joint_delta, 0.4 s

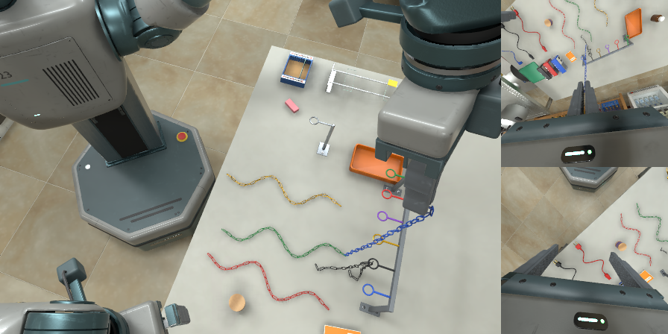R joints 103 4 -87 72 -79 98 -111, 640 63 177, 0 0 -100, 0 100 0, 128. L joints -25 138 45 76 117 -90 52, 631 449 450, 35 12 -93, -53 85 -9, 5. Torso joints 509. Camera 678 240 797, -38 13 -92, 35 94 -1

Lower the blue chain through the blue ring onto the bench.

L453557513380509498447495
